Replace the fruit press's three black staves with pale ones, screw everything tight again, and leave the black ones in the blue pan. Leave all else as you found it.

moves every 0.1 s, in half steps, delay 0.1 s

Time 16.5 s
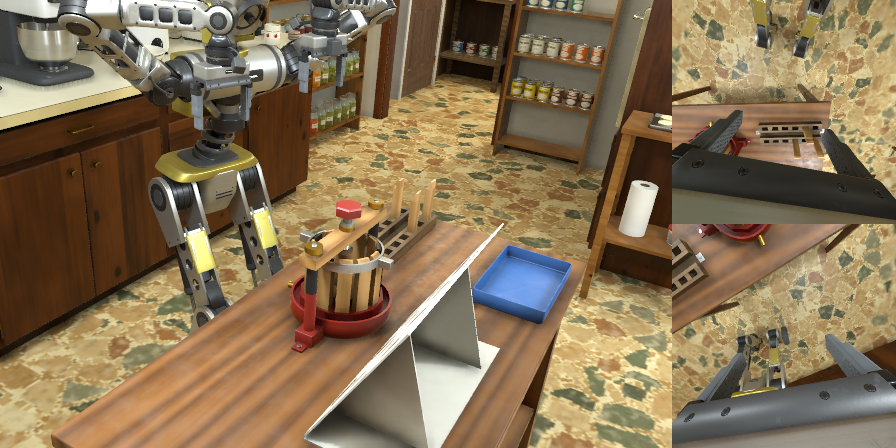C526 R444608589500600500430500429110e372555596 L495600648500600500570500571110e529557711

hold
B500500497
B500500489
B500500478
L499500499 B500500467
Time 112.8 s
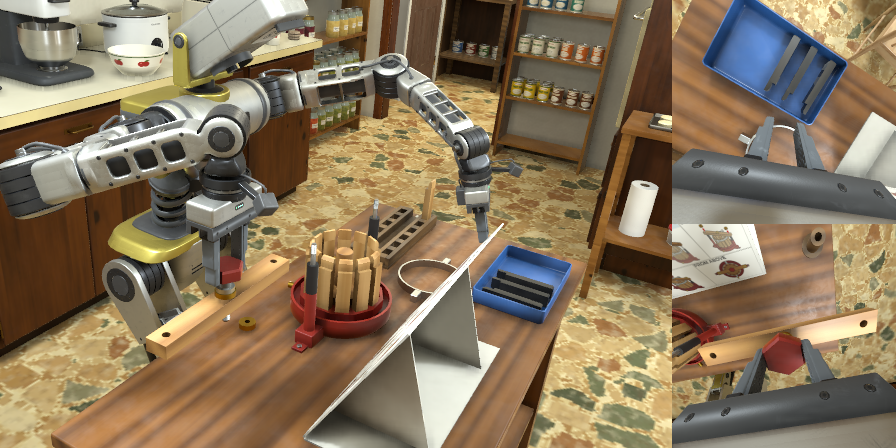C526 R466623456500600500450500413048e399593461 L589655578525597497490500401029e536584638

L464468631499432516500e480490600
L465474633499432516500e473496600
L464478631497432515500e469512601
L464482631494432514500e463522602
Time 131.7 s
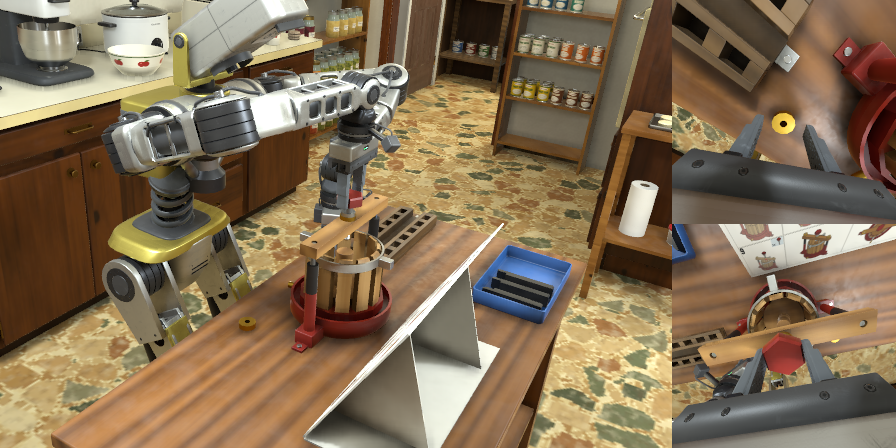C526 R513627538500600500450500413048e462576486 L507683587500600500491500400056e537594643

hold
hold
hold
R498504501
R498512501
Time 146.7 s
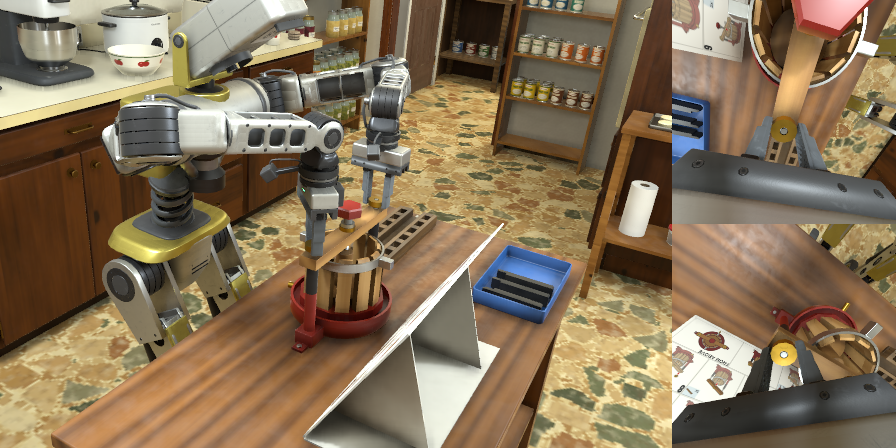C526 R497639511500600500484500599032e438574471 L528639565500600500418500558033e537588636

R500502500500622500500 L504500500500622500500
R500502500500622500500 L504500500500620500500
R500502500500622500500e498474514 L504500500500620500500
R500502500500620500500 L504500500500622500500
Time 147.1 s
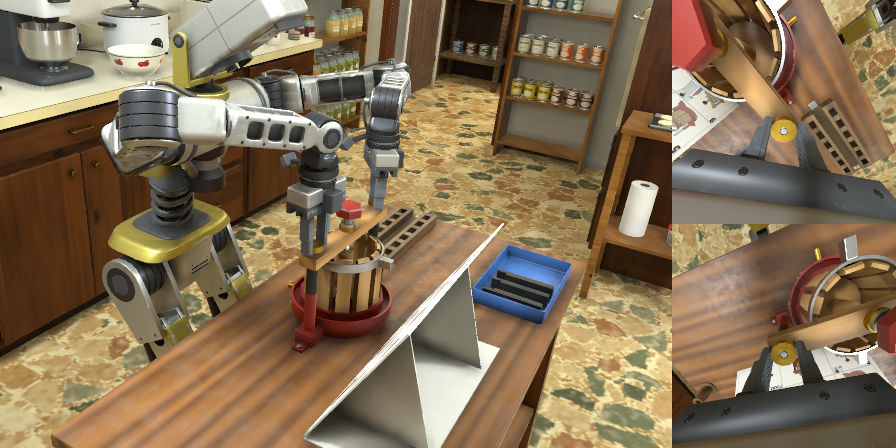C526 R497639511500600500568500574032e438570472 L528639565500600500494500600033e537590636

R500502500500620500500 L504500500500622500500
R500502500500622500500 L504500498499622498500e501506497
R500502500500622500500 L504500498499622498500
R500502500500614500500e499472521 L504500498499612498500
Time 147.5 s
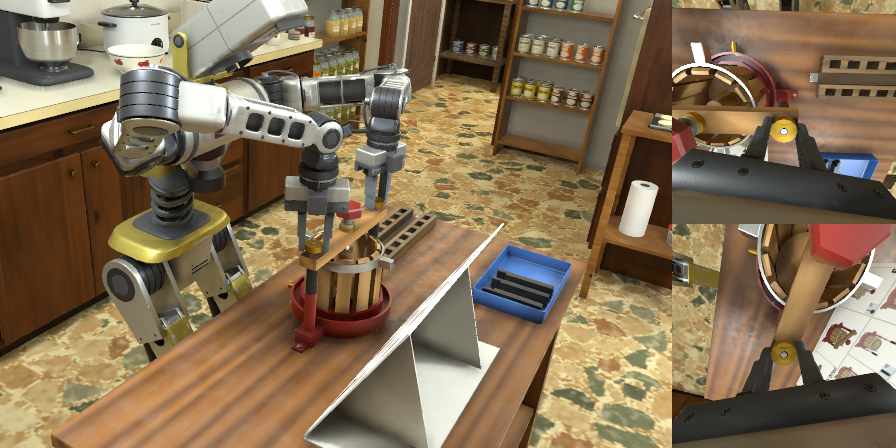C526 R497639511500600500598500482032e438563476 L528639565500600500581500558033e538593636

R502502499500572500500 L504500498499572498500
R502502499500526500500
R502502499500504500500
hold
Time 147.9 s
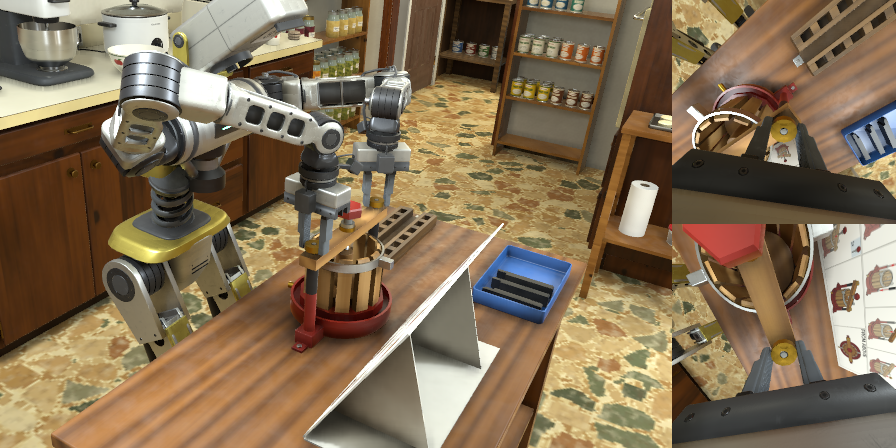C526 R497639511500600500582500443032e437560478 L528639565500600500598500519033e538594636

L502500499500500500500
hold
hold
hold
L500500500500500500500
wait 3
R502502499500490500523 L502500499500490500523
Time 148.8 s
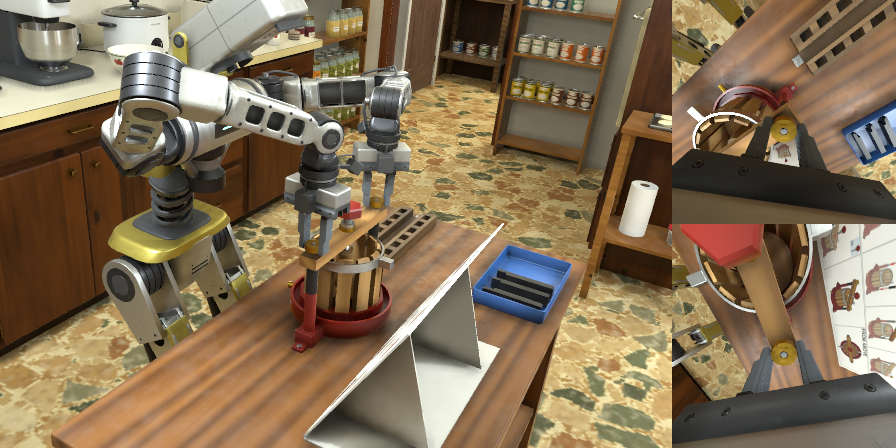C526 R497639511500600500582500442032e437560478 L528639565500600500598500518033e538594636

R502502499500448500500 L502500499500448500500
R502502499500404500500 L504500498500404500500
R500500500500382500500 L501500497500384500500
R500498500500380500500 L499500498500380500500
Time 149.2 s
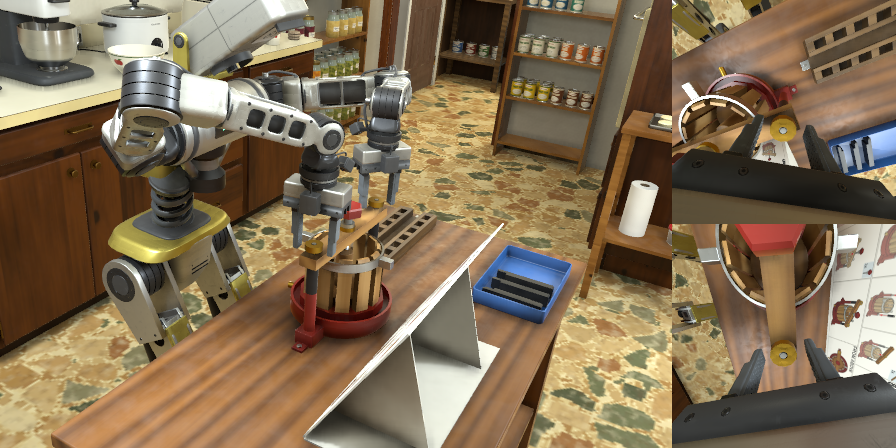C526 R498639511500600500597500475055e438563476 L529639565500600500585500552056e538594636

R500498500500380500500e500520487 L500500500500378500500e496484502
R500500500500378500500 L500500500500378500500
R500500500500378500500 L500500500500378500500
R500500500500378500500 L500500500500378500500
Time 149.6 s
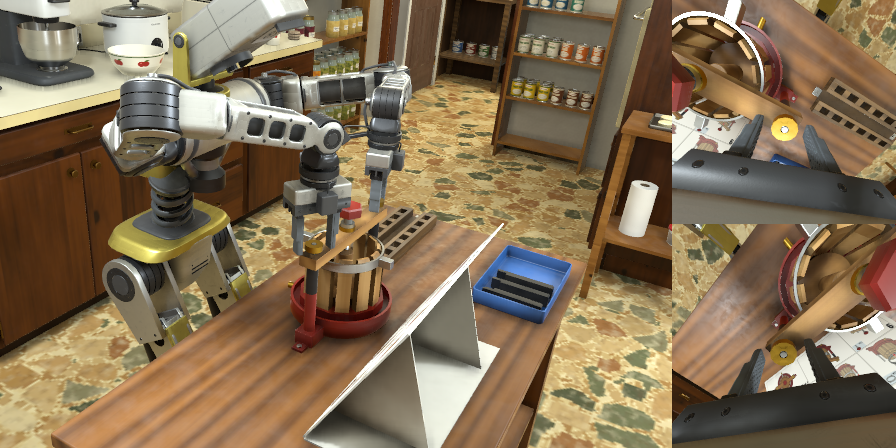C526 R497639511500600500580500560055e438569473 L529639565500600500513500599056e537591636

R500500500500378500500e500518491 L500500500500378500500
R500500500500378500500 L500500500500380500500
R500500500500380500500 L500500500500380500500e496482502
R500502500500380500500 L500500500500378500500
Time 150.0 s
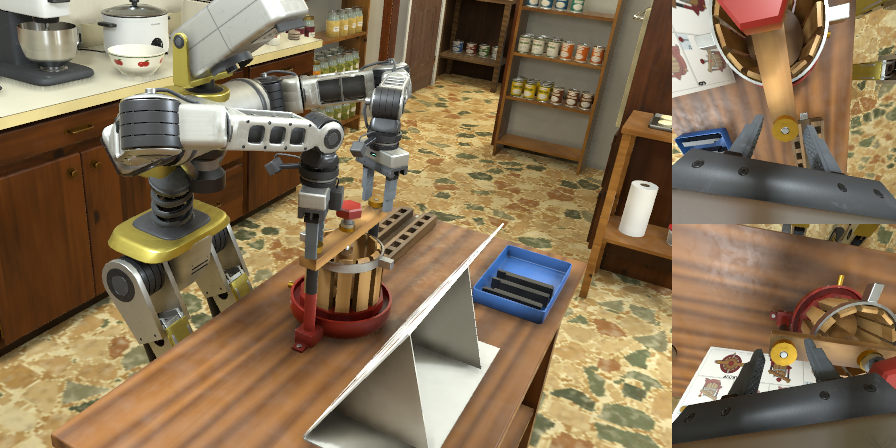C526 R497639511500600500492500600055e438574470 L529639565500600500423500564056e537588636

R500502500500378500500 L498500501500378500500
R500500500500378500500e502516495 L498500501500378500500
R500500500500378500500 L500500500500378500500
R500500500500378500500 L500500500500380500500
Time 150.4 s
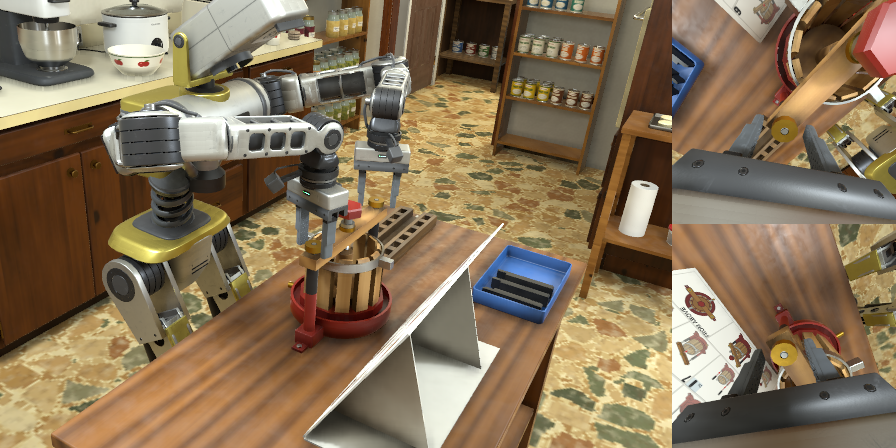C526 R497639511500600500417500556055e439578469 L529639565500600500402500480056e536586636

R500500500501380502500e503514496 L500500500500380500500e496480500
R500500500501380502500 L500500500500378500500
R500500500500378500500 L500498500500378500500
R500500500500378500500e503514496 L500500500500378500500
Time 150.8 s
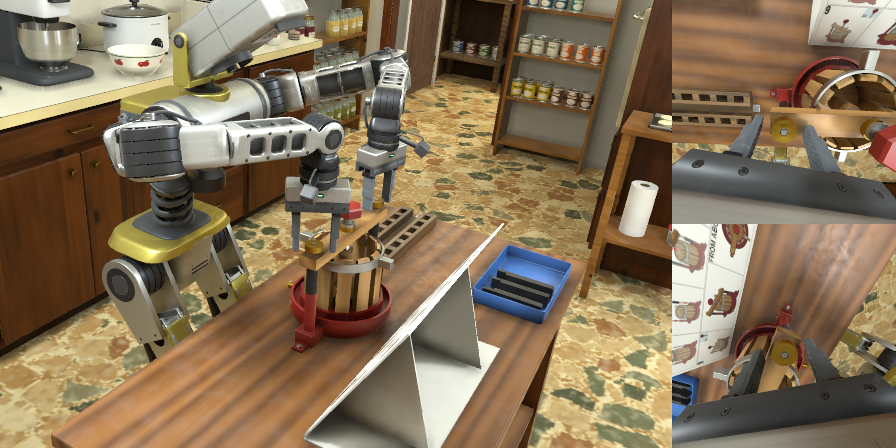C526 R498639511500600500402500482055e439581468 L529639565500600500445500417056e535583637

R500500500500378500500 L500500500500378500500
R500500500500378500500 L500500500500378500500
R500500500500380500500e504510498 L500500500500380500500e492478497
R500500500500396500460 L500500500500396500460
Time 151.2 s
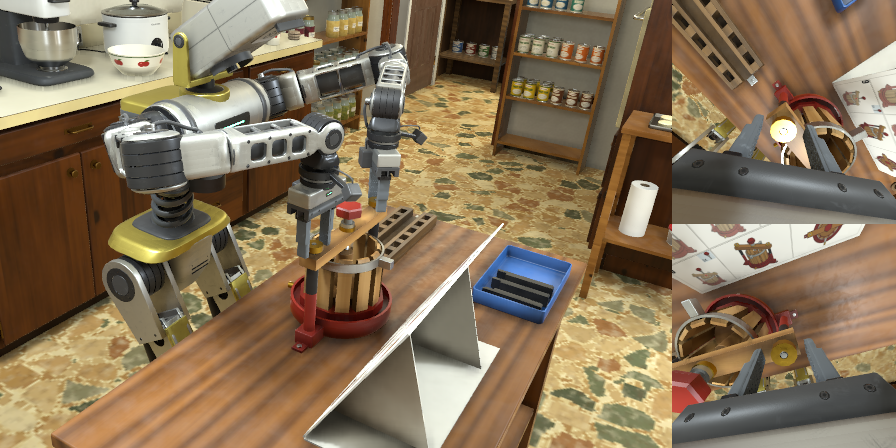C526 R497639511500600500453500412055e440585467 L529639565500600500531500405056e535580637

R500500500500478500460 L500500500500478500460
R500500500500568500460 L500500500500568500461
R502500499500612500490e497484504 L502500499500612500500
R502500499500620500490 L502500499500622500500
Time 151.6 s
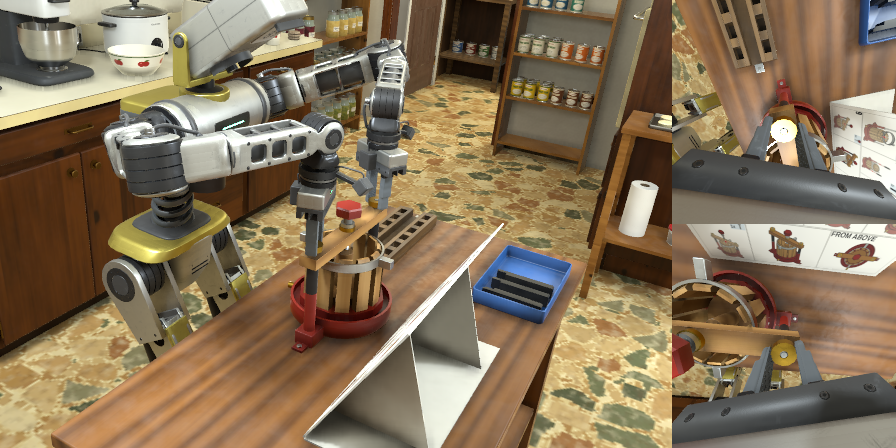C526 R497639511500600500460500408031e440584467 L529639565500600500538500408032e534580637

R502500499500622500490 L502500499500622500500
R502500499500622500500e497484504 L502500499500622500500e504512498
R502500499500622500500 L502500499500622500500
R502500499500622500500 L502500499500622500500
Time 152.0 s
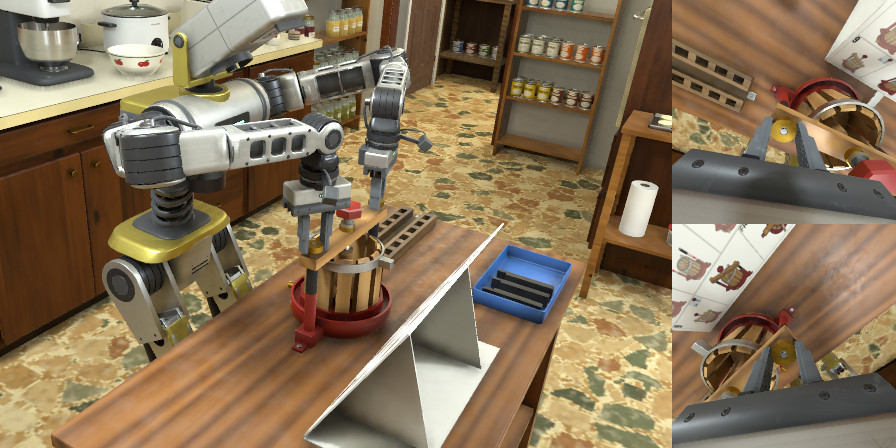C526 R497639511500600500404500473031e439581468 L529639565500600500452500413032e536583636

R502500499500622500500e496482505 L502500499500620500500
R502500499500622500500 L503500501500620500500
R502500499500622500500 L501500502500622500500
R502500499500622500500e497480506 L501500502500622500500e503508501
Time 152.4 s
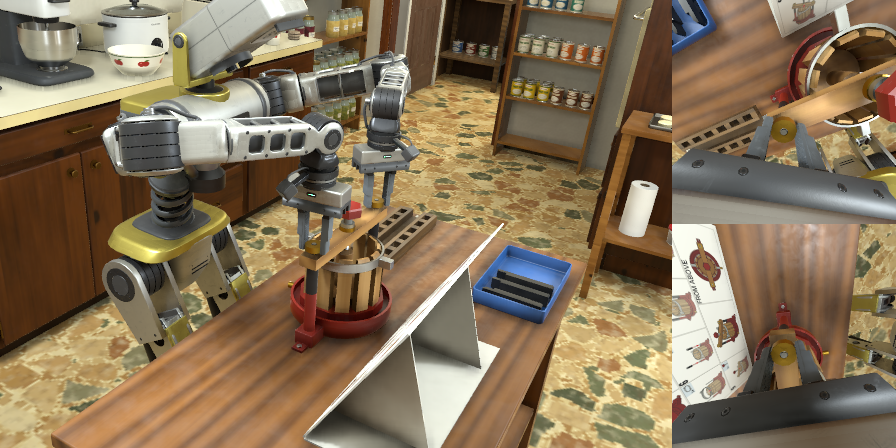C526 R497639511500600500413500549031e439578469 L529639564500600500404500472031e536586636

R500500500500622500500 L504500503500622500500
R500500500500622500500 L504500503500622500500
R500500500500622500500e498478510 L504500503500622500500
R500500500500622500500 L505500502500620500500
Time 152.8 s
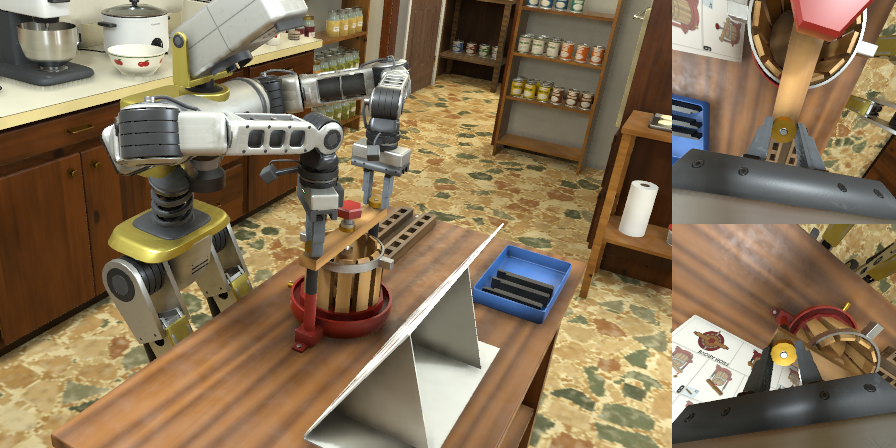C526 R497639511500600500484500599031e438575470 L528639564500600500418500558031e537589636

R500500500500622500500 L505500502500620500500
R500500500500622500500e497476513 L505500502500622500500e501506502
R500500500500622500500 L506500499499622498500
R500500500500620500500 L506500499499620498500
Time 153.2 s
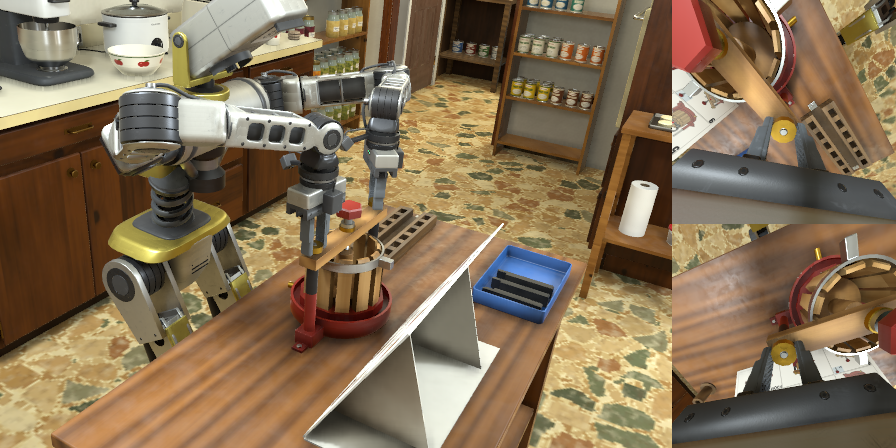C526 R497639511500600500567500574031e438570472 L528639565500600500494500600031e537591636

R500500500500620500500 L506500499500620500500
R500500500500622500500e500472518 L506500499500622500500
R500500500500622500500 L505500497499622498500
R500500500500614500500 L505500497499614498500
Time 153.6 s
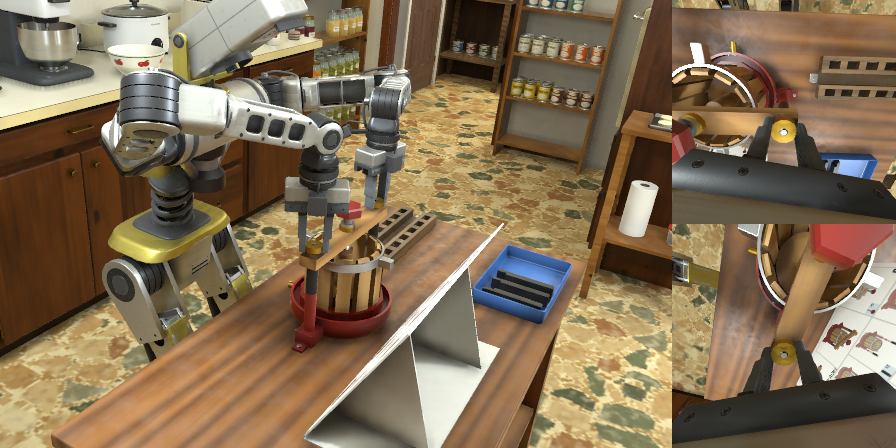C526 R497639511500600500600500494031e438565475 L528639565500600500574500567031e538594636

R502500499500572500500 L504500495500572500500
R502500499500526500500
hold
L504500495498500501500
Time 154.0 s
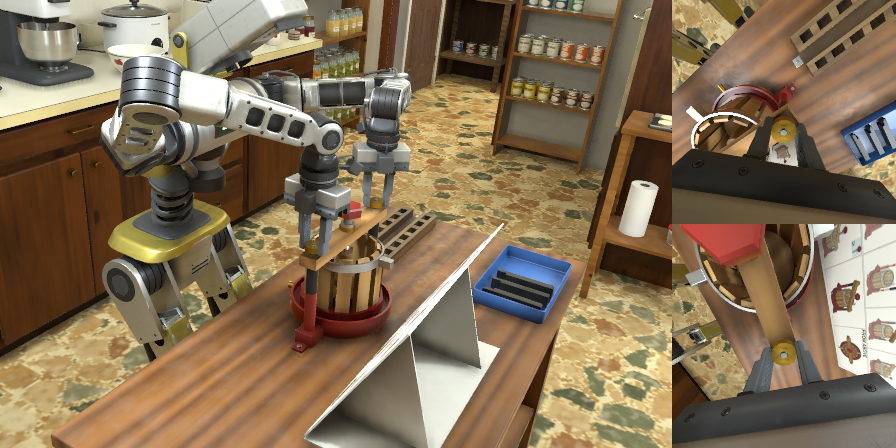C526 R497639511500600500582500443031e438562478 L528639565500600501598500519031e538595635

R502500499500500500500
hold
L502500499500500500500
hold
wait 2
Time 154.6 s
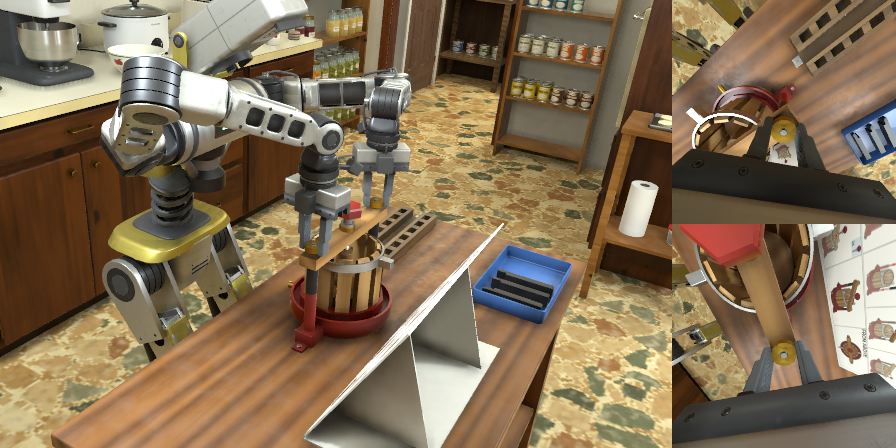C526 R497639511500600500582500443031e438562478 L528639565500600500598500518031e538595636

L500500500500500500500
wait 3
R502500499500492500525 L502500499500490500525
R502500499500450500500 L501500497498448501500
R500502500500406500500 L503500496497404499500
R500500500500384500500 L501500497500382500500
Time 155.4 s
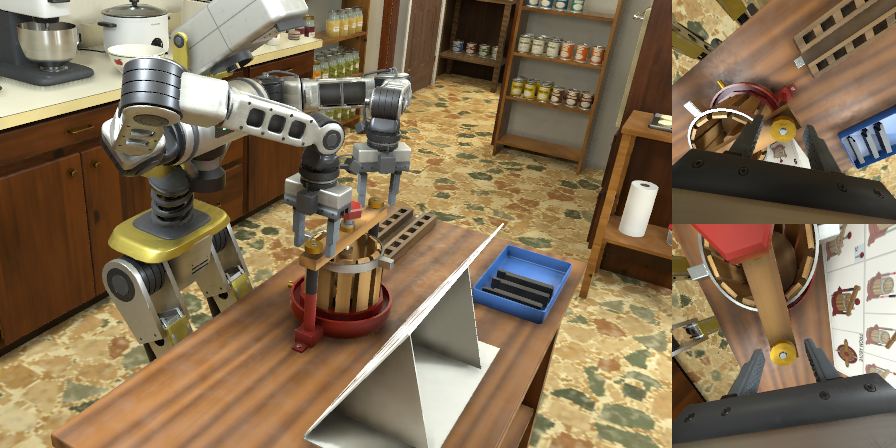C526 R498639511500600500590500456056e438563477 L529639565500600500594500533056e538595636

R498500501500380500500 L502500499500378500500
R500500500500378500500e500520487 L500500500500378500500e498486501
R500500500500378500500 L500500500500378500500
R500500500500378500500 L500500500500378500500
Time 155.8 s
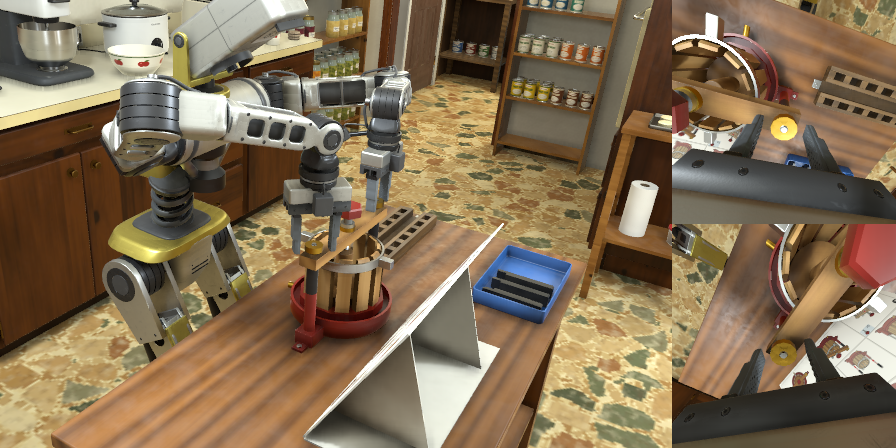C526 R498639511500600500592500540056e438568473 L529639565500600500535500594056e538593636

R500502500500378500500 L500502500500380500500
R500500500500378500500e500518491 L500500500500380500500e496486502
R500500500500380500500 L500500500500378500500
R500500500500380500500 L500500500500378500500
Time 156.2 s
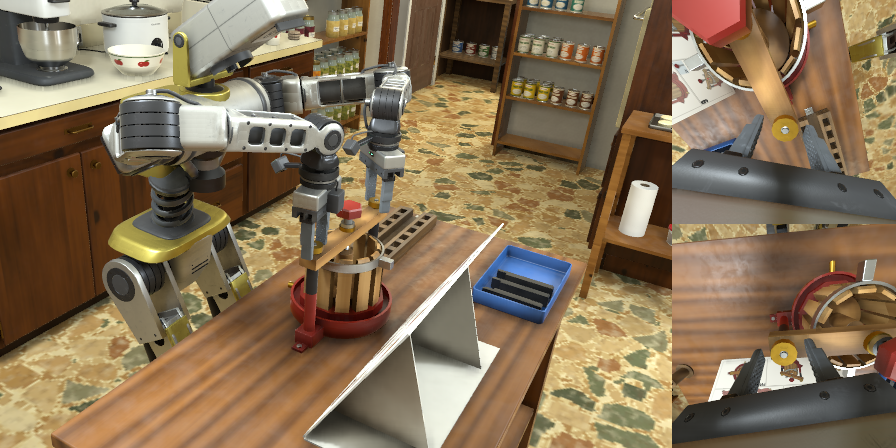C526 R498639511500600500525500597056e438573471 L529639565500600500449500586056e537591636

R500500500500378500500e501518493 L500500500500378500500
R500500500500378500500 L500500500500378500500
R499500503500378500500 L498500501499378498500
R500500500500378500500e502514495 L500500500499380498500e496482502
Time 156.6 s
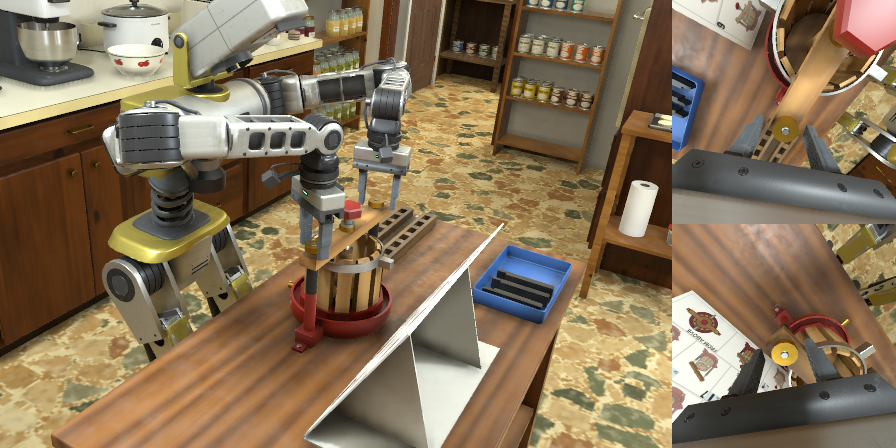C526 R498639511500600500440500580056e439577469 L529639565500600500401500513056e537589636

R500500500500380500500 L500500500500380500500
R500500500500380500500 L500498500500378500500
R500502500500378500500 L500500500500378500500
R500500500500378500500e503512496 L500500500500378500500e495482503
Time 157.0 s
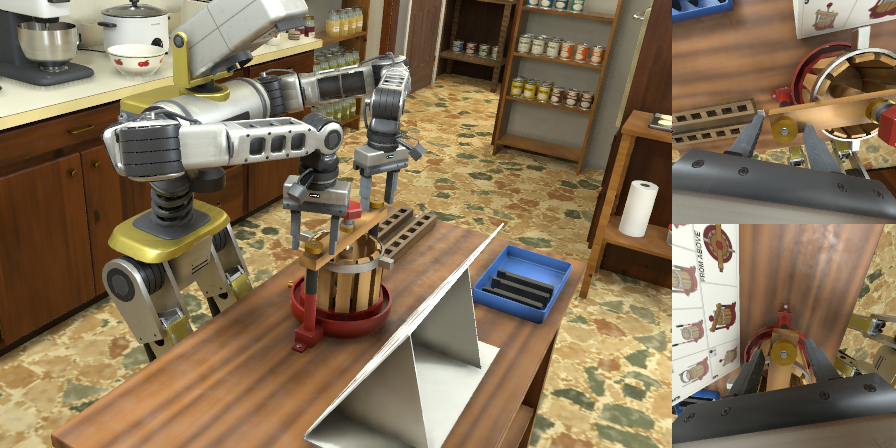C526 R497639511500600500400500504056e439581468 L529639565500600500428500431056e536586636

R500500500500378500500 L500500500500378500500
R500500500500378500500 L500498500500380500500
R500500500498378501500e504510498 L500500500500380500500
R500500500498380501500 L500500500500378500500
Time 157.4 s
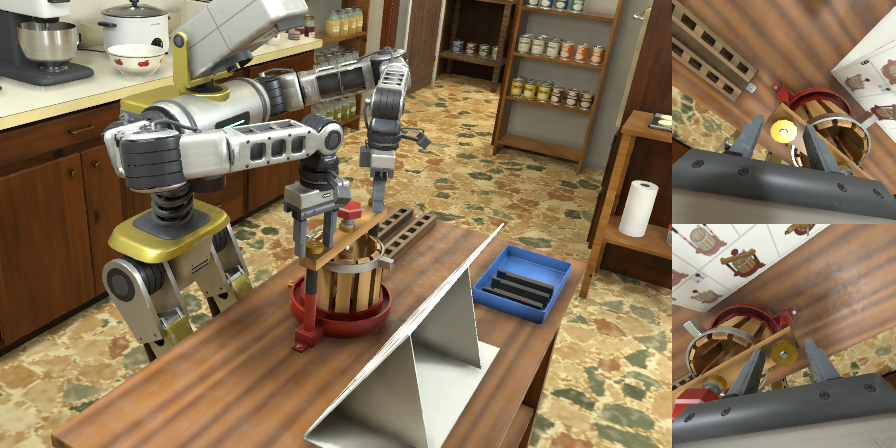C526 R497639511500600500444500417056e440585467 L529639565500600500519500402056e535582637

R500500500500396500460 L500500500500394500460
R500500500501478502460 L500500500500478500460
R500500500500568500460e499488503 L499500498500568500464
R500500500500612500490 L501500497500612500500
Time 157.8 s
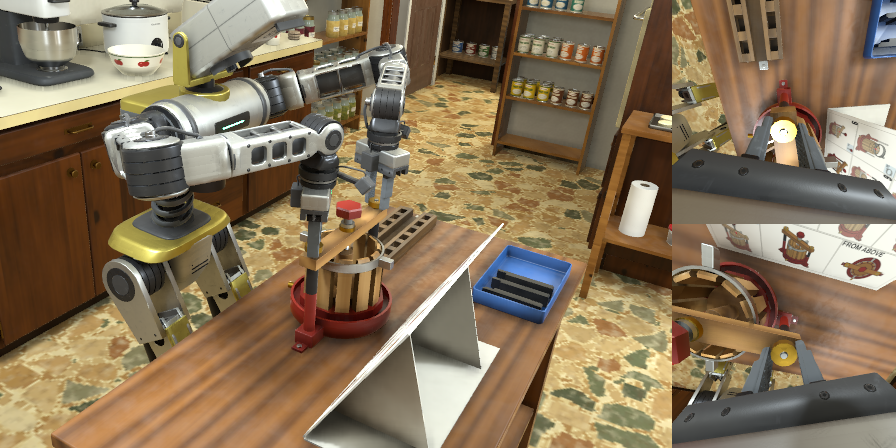C526 R497639511499600500481500402033e440585467 L529639565500600500557501418033e535581637

R500500500500620500490 L499500498498622501500e503512501
R500500500500622500490 L499500498498624501500
R500500500500622500500e498482505 L500500500500624500500
R500500500500622500500 L500500500500622500500
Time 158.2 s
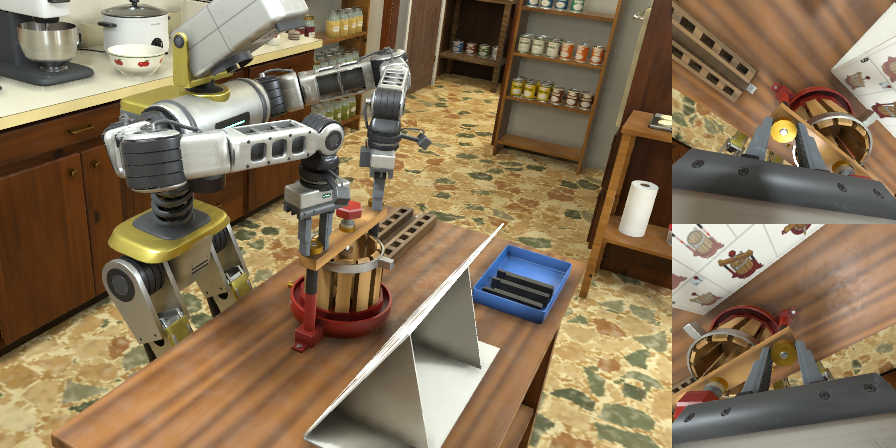C526 R497640511500600500412500453033e439582468 L529639565500600500473500404033e536584636

R500500500500622500500 L500500500500622500500
R500500500500622500500e498482505 L500500500500622500500
R500500500500622500500 L501500502500622500500
R500500500500622500500 L501500502500622500500
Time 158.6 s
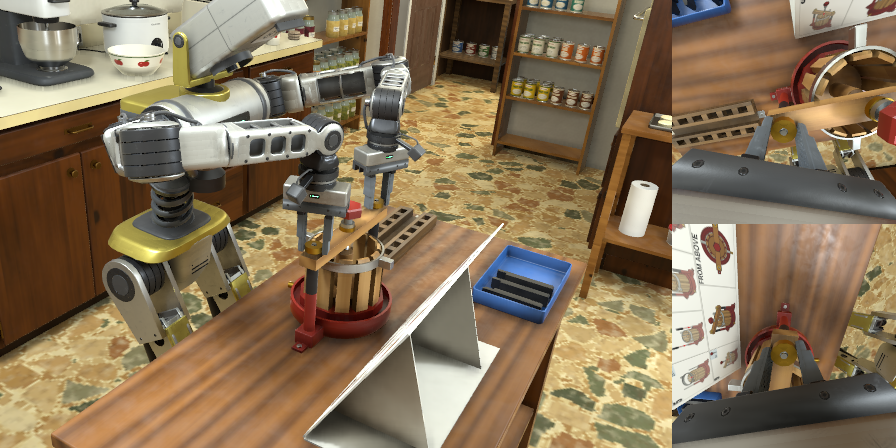C526 R497640511500600500404500529033e439580468 L529639564500600500413500452033e537587636

R502500499500622500500e497482506 L501500502500622500500e501510502
R502500499500622500500 L504500503500620500500
R502500499500622500500 L504500503500620500500
R502500499500622500500e497480508 L504500503500622500500
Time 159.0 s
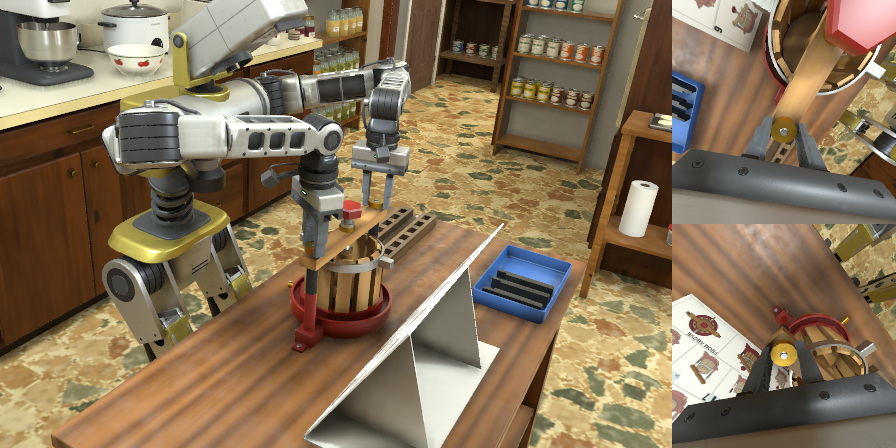C526 R497640511500600500463500593033e439576470 L528639564500600500408500538033e537590636

R502500499500622500500 L505500502500622500500
R502500499500622500500 L505500502500620500500e501506497
R502500499500622500500 L505500502502620499500
R502500499500620500500 L507500501502622499500
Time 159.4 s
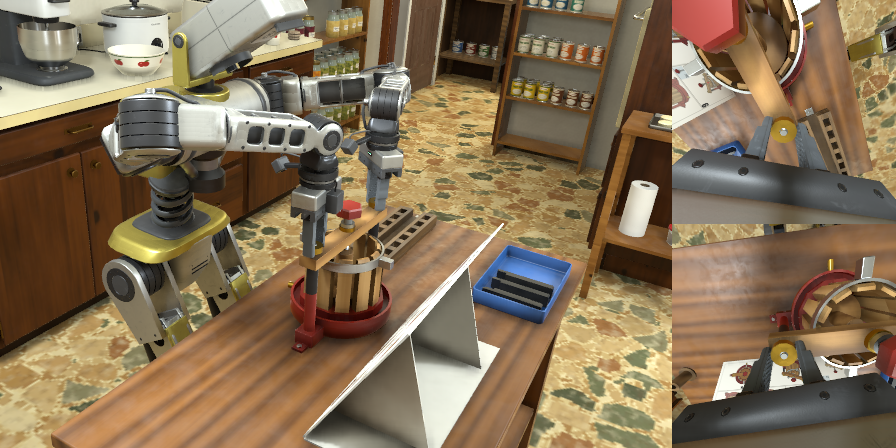C526 R497640511500600500549500587033e438572471 L528639565500600500472500596033e538592636

R502500499500620500500e498474514 L506500499500622500500
R502500499500622500500 L506500499499620498500
R502500499500622500500 L506500499499620498500
R502500499500622500500 L505500497499622498500e501506502
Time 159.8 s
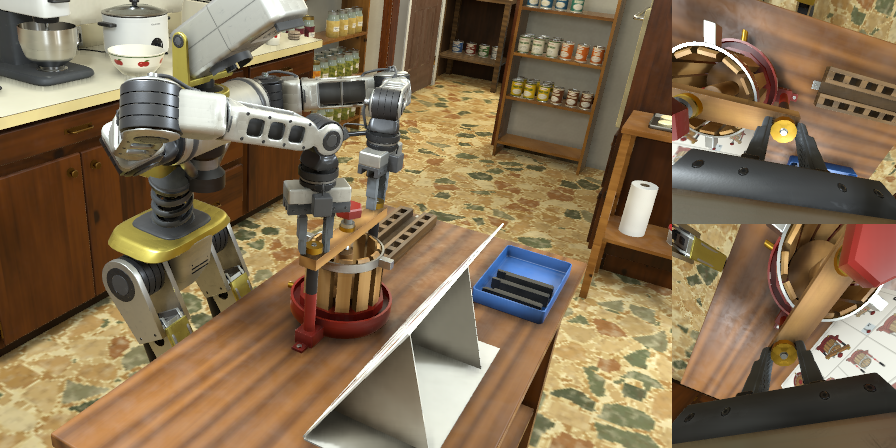C526 R497640511500600500599500516033e438567474 L528639565499600500557500582033e538595636

R502500499500614500500 L505500497499614498500
R502500499500572500500 L505500497499572498500
R502500499500526500500
R500500500500504500500
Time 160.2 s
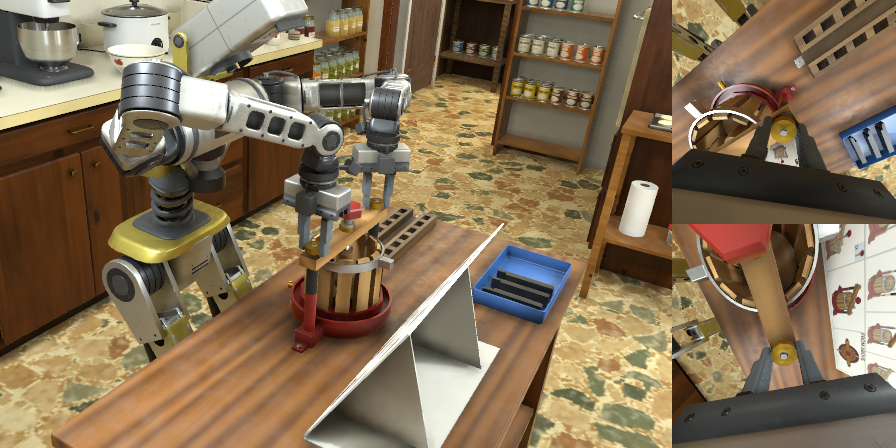C526 R497640511500600500583500444033e438563477 L528640565500600500598500521033e538596636

hold
hold
L500500500500500500500
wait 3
R502500499500452500523 L503500496499450498523
